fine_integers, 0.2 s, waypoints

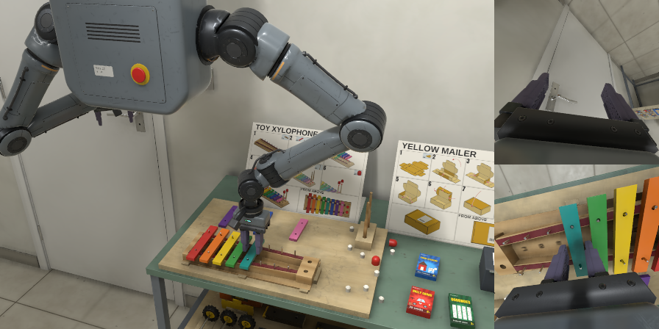R 107 -229 76, 0 0 -100, 0 100 0, 31. L 347 365 313, 39 27 -88, -57 82 0, 94. Base. Camera -972 -651 944, 83 33 -46, 36 -93 -3
10700,-22936,7634,-20,-31407,51,3069,34720,36488,31272,-7891,25409,2062,9400,0,0,0

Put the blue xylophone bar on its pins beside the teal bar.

14003,-22341,9570,-37,-31426,42,4468,34756,36497,31306,-7892,25405,2059,9400,-12,-1,1
